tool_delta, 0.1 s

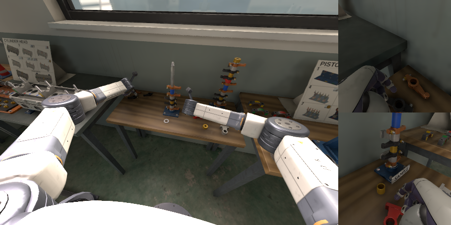R 186 529 513, -8 86 50, 99 0 17, 45, tips 15 6 125, 15 87 126, 6 44 74, -10 40 66, -21 39 60. L -281 528 718, 26 87 42, 85 0 -53, 25, tips 15 -19 124, 15 -75 126, 6 -44 74, -10 -40 66, -22 -39 60. Base. Head 12 46. Camera 581, 0 72 69, 100 0 0

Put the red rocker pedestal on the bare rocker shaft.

R500500500500500500499t500500500i500500500m500500500r500500500l500500500 L501500505500500499499t500500500i500500500m500500500r500500499l501500499 B500500500 E500500
